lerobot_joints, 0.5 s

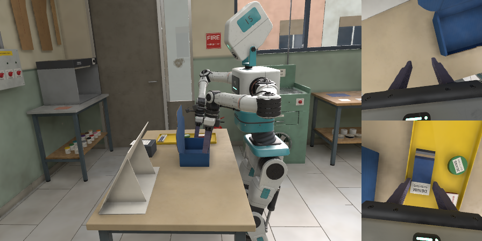R joints 95 49 -125 127 -118 62 89, 372 -210 822, 17 -1 -99, -6 -100 0, 67. L joints 89 78 -90 138 -98 82 45, 345 280 947, 17 -5 -99, -26 -97 0, 60. Torso joints 385. Base. Camera 448 1474 1427, 1 -96 -27, -100 0 -5
{"right_j1.pos": 95.4, "right_j2.pos": 49.2, "right_j3.pos": -125.4, "right_j4.pos": 126.7, "right_j5.pos": -118.1, "right_j6.pos": 62.5, "right_j7.pos": 88.9, "right_grip.pos": 52, "left_j1.pos": 88.6, "left_j2.pos": 78.1, "left_j3.pos": -90.2, "left_j4.pos": 137.7, "left_j5.pos": -98.4, "left_j6.pos": 82.0, "left_j7.pos": 45.2, "left_grip.pos": 47, "t1.pos": 384.8, "forward.pos": 0.0, "left.pos": 0.0, "turn_left.pos": 0.0}

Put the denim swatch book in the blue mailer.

{"right_j1.pos": 95.1, "right_j2.pos": 49.2, "right_j3.pos": -125.5, "right_j4.pos": 126.6, "right_j5.pos": -118.6, "right_j6.pos": 62.3, "right_j7.pos": 89.1, "right_grip.pos": 51, "left_j1.pos": 88.5, "left_j2.pos": 78.1, "left_j3.pos": -90.2, "left_j4.pos": 137.7, "left_j5.pos": -98.4, "left_j6.pos": 82.0, "left_j7.pos": 45.2, "left_grip.pos": 47, "t1.pos": 384.8, "forward.pos": 0.0, "left.pos": 0.0, "turn_left.pos": 0.0}
